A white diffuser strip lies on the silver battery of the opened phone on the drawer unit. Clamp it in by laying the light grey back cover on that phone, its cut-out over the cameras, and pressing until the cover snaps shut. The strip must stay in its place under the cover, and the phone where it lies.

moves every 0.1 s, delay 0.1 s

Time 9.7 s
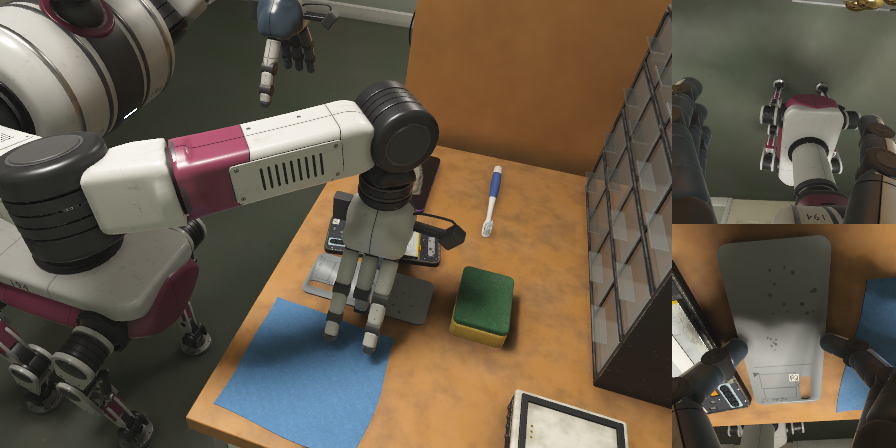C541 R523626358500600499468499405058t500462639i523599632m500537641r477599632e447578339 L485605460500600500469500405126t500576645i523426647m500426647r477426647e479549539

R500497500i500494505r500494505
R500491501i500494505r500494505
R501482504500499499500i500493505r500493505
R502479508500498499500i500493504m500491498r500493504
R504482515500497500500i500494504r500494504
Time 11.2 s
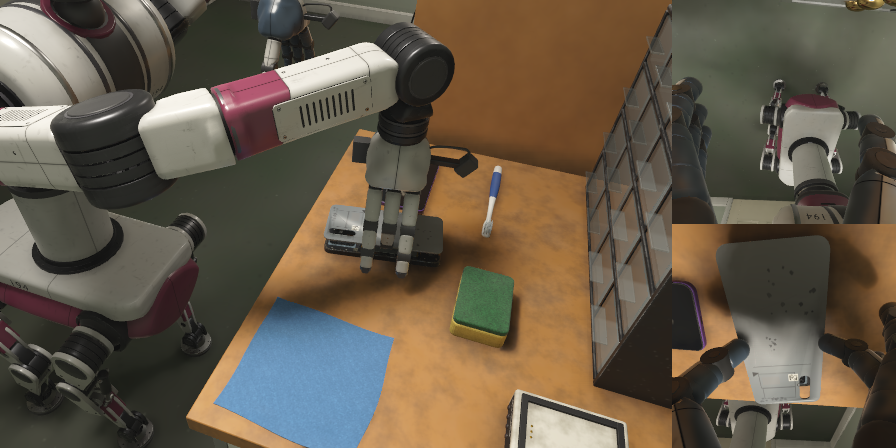C541 R529620380501600500486500401057t500461639i523581644m500536641r477581644e455574354 L485605460500600500469500405126t500576645i523426647m500426647r477426647e479549539

hold
R500500501
hold
R500501500
R500502500500500501500
R500503500
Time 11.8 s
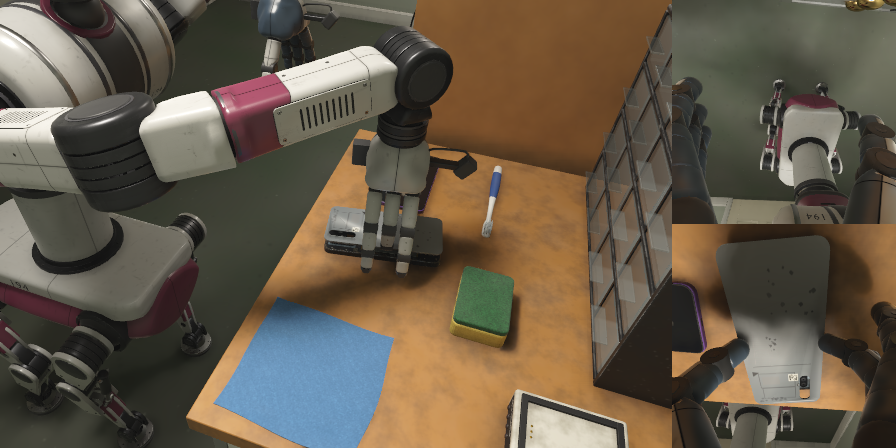C541 R529620380500600500486500401057t500461639i523577645m500536641r477577645e455575354 L485605460500600500469500405126t500576645i523426647m500426647r477426647e479548539

R501504500
R501505500
R500505500
R500505500
R500505499
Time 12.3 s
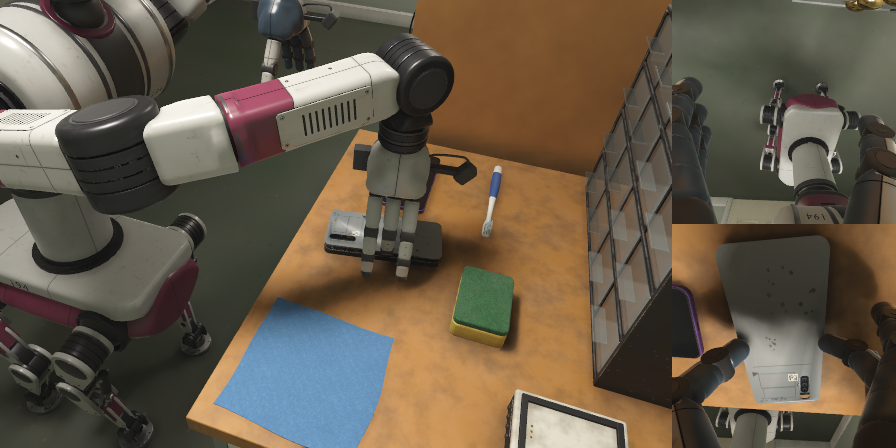C541 R529622380500600500486500401057t500461639i523577645m500536641r477577645e455576354 L485605460500600500469500405126t500576645i523426647m500426647r477426647e479549539

R500505500
R500504500
R500505500
R500508500
R500510500
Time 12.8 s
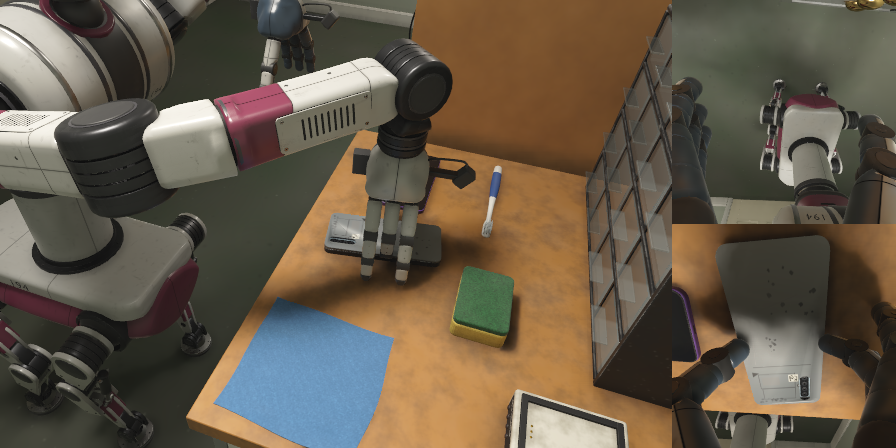C541 R529624380500600500486500401057t500461639i523577645m500537640r477577645e455576354 L485605460500600500469500405126t500576645i523426647m500426647r477426647e479548539

R500511500
R500513500
hold
R500512500
R500510500
R500508500
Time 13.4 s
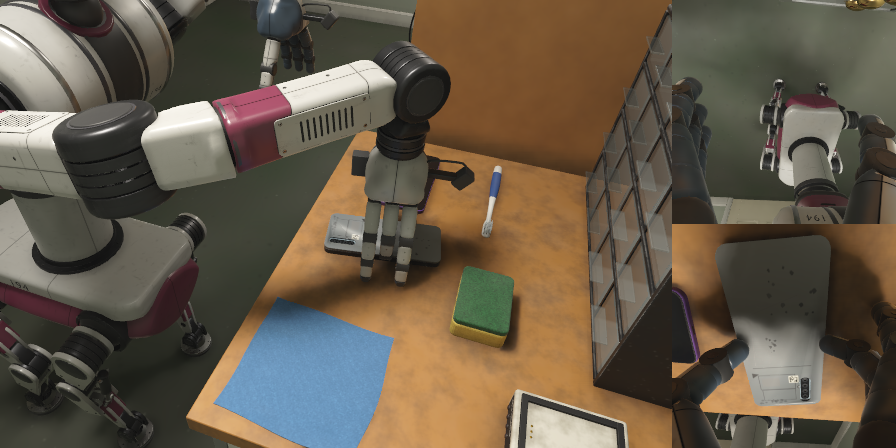C541 R529624380501600501486501401058t500461638i523577645m500537639r477577645e455577353 L485606460500600500469500405126t500576645i523426647m500426647r477426647e479549539

R500505500
R500503500
R500502500
hold
hold
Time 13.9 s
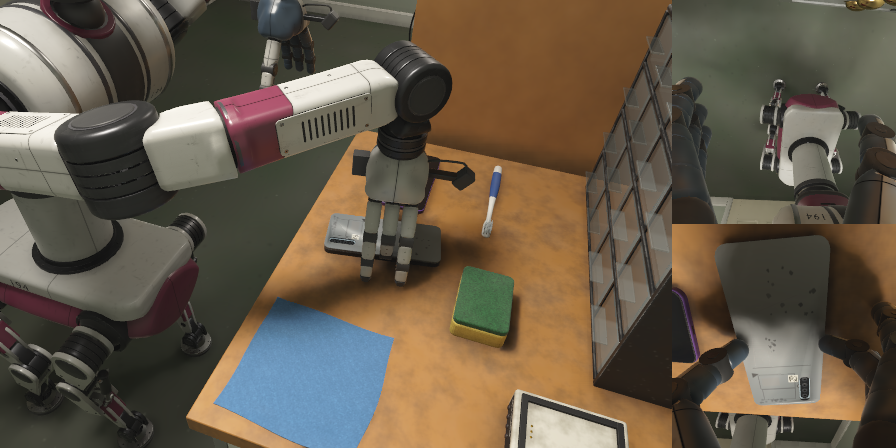C541 R529624380500600500486501401058t500461638i523577645m500536640r477577645e455577353 L485605460500600500469500405126t500576645i523426647m500426647r477426647e479549539

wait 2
R500501500t500505499m500493499
R500498500t500502500m500498500
R500494500t500499501m500501501
R500490501t500498503m500502503
R500485501t500493506i500506497m500507506r500506497
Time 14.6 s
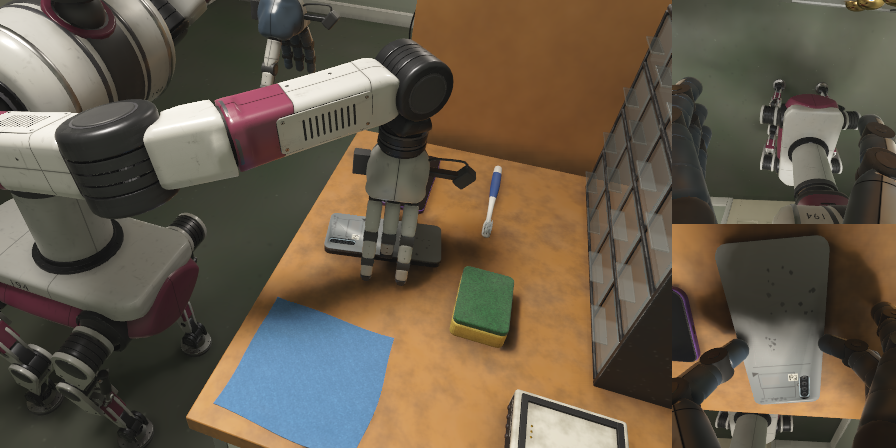C541 R529623380500600500486500401057t500461639i523577645m500536640r477577645e455576354 L486605459500600500469500405126t500576645i523426647m500426647r477426647e479549539

R500482499t500490506i500513493m500511506r500513493
R499475497t500491504i500514492r500514492
R497469496i500517490m500506501r500517489
R495466494i500514491r500514491
R494466492r500510493
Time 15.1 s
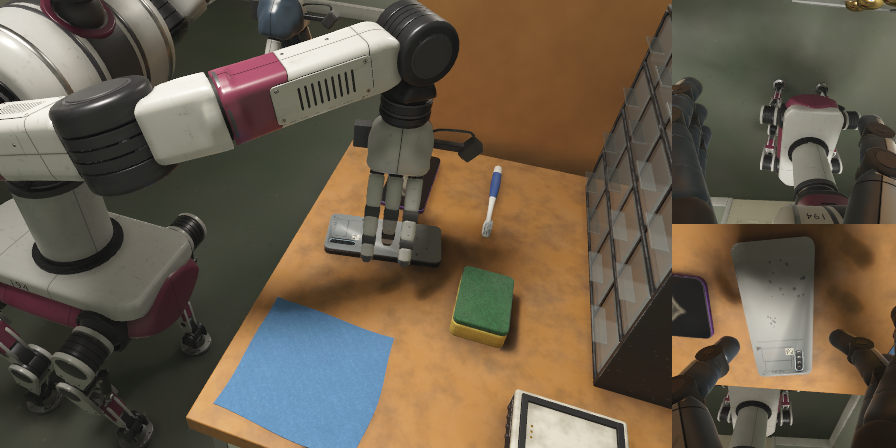C541 R528609379500600500486500401080t500450645i523595635m500548647r477594635e454569357 L485605460500600500469500405126t500576645i523426647m500426647r477426647e479548539

R494470490i500505496r500505496
R494475491r500502498
R494482492
R496488494
R498494496i500501499
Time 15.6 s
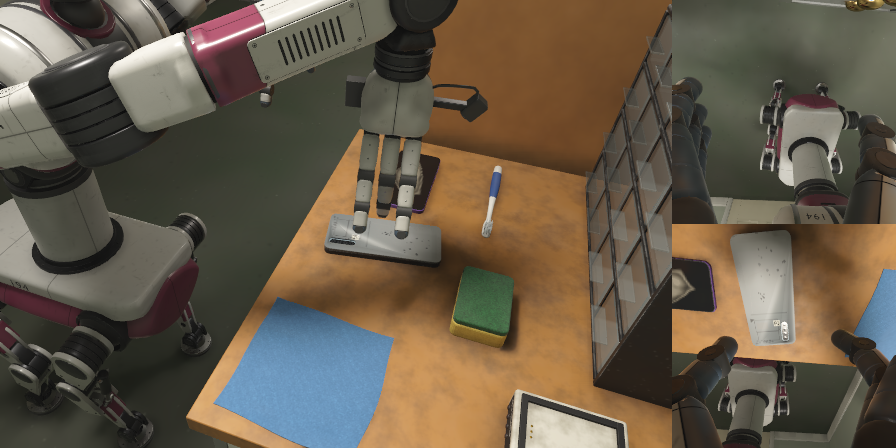C541 R525596375500600500486500401081t500450645i523602630m500549647r477602630e452564358 L485605460500600500469500405126t500576645i523426647m500426647r477426647e479548539

hold
hold
Ri500502498
hold
hold
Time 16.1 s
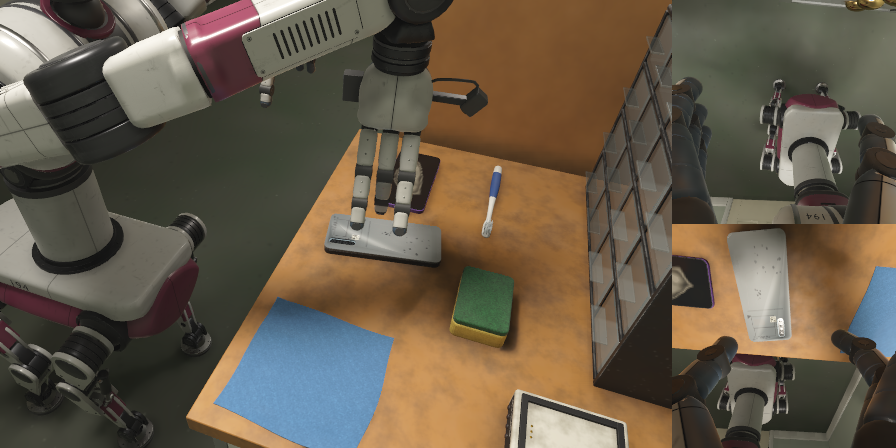C541 R525594374500600500486500401081t500450645i523601631m500549647r477602629e452563358 L485605460500600500469500405126t500576645i523426647m500426647r477426647e479548539

hold
hold
hold
hold
hold
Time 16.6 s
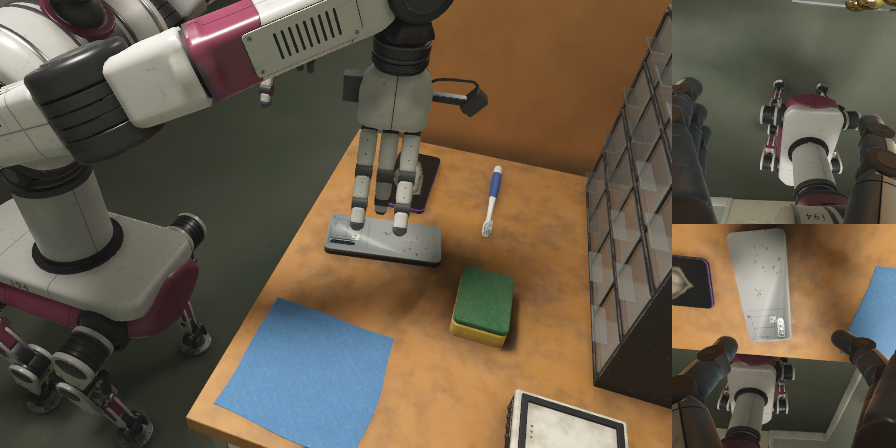C541 R525594374500600500486500401081t500450645i523601631m500549647r477602629e452563358 L485605460500600500469500405126t500576645i523426647m500426647r477426647e479548539

done
